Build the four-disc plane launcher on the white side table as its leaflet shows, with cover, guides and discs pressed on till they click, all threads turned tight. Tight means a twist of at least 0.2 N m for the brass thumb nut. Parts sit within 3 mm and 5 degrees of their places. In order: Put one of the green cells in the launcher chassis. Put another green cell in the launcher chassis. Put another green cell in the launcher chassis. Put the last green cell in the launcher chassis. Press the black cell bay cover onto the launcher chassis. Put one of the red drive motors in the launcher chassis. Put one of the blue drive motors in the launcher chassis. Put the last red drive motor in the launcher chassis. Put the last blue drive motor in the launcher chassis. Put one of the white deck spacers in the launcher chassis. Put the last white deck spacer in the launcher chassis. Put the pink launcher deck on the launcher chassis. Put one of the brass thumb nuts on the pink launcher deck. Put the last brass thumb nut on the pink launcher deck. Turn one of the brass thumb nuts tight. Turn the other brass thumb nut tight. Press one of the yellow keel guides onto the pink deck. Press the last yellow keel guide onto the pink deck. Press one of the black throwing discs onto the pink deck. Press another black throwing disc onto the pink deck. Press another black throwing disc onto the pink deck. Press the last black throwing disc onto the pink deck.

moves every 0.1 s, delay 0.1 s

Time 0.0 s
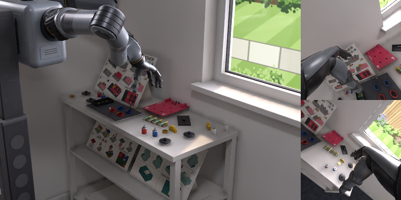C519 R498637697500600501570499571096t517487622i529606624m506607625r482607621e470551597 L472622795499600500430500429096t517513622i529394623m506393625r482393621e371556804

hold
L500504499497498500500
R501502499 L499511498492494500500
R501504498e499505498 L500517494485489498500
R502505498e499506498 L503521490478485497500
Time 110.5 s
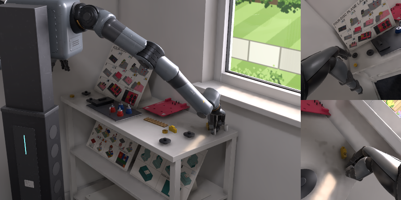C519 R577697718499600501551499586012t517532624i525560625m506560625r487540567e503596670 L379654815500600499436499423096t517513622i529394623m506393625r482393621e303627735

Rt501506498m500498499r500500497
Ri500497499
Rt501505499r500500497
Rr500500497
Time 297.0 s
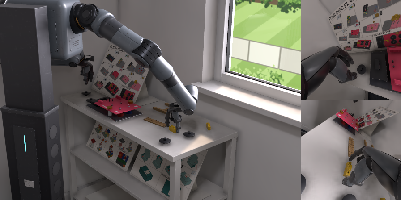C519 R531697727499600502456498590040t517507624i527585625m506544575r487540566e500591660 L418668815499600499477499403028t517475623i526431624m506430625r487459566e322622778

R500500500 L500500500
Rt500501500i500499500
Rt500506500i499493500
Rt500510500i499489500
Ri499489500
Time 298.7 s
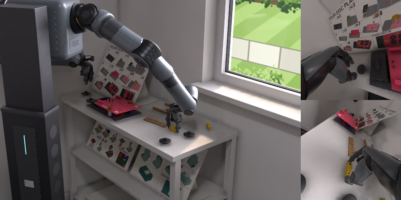C519 R531697727499600502456498590027t515515623i526573625m506544568r487541560e500592660 L418668815499600499477499403028t517475623i526431624m506430625r487459566e322622778

R500478500m500500497r500501498
R499468500
R491460502
R480459506t505521496m500501498r500501499
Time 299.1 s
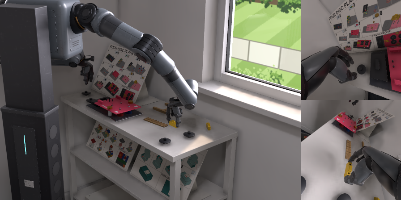C519 R531688727499600502456498590027t515515623i526572625m506544565r487542557e501584657 L418668815499600499477499403028t517475623i526431624m506430625r487459566e322622778

R463471512 L499500500
R450485516
R445494518t504520497
R444498517
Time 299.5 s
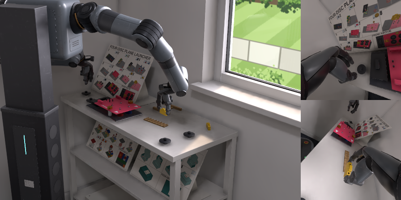C519 R517676731500600501456499590027t516515623i526573625m506545563r486543556e501570653 L418668815499600499477499403028t517475623i526431624m506430625r487459566e322622778

R444500516
R444500516
R444500517
R446500517
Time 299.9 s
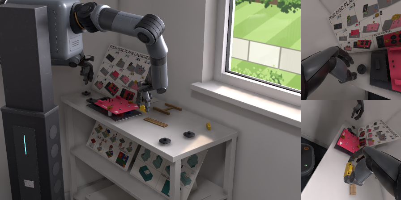C519 R493675738500600501456499590027t516515623i526572625m506545563r486543556e503567655 L418668815499600499477499403028t517475623i526431624m506430625r487459566e322622778

R460499517
R474499516
R482500515500499501500
R483500515
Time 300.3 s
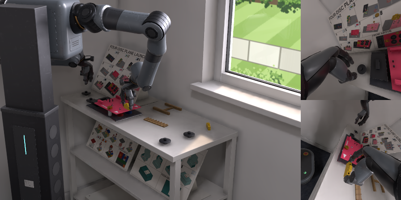C519 R475675746499600501456499590027t516515623i526572625m506545563r486543556e510565666 L418668816499600499477499403028t517475623i526431624m506430625r487459566e322622778

R484500515
R485499519 L500500500
R486499522
R486499523
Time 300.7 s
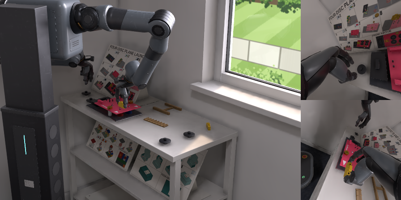C519 R468675753499600501455499589027t516515623i526572625m506545563r486543556e515566678 L418668815499600499477499403028t517475623i526431624m506430625r487459566e322622778

R486500523e505510522 L499500501
R484500530e504516524
R480500542
R477500551
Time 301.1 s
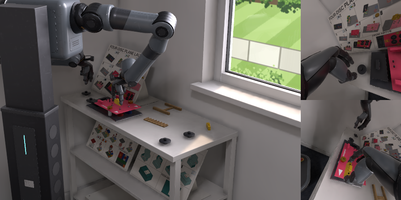C519 R461675764498600501455499589027t516515623i526572625m506545563r486543556e517570689 L418668816499600499477499403028t517475623i526431624m506430625r487459566e322622778

R477499554500499499500
R478499552 L500500500
R479499549
R482501540e491509541
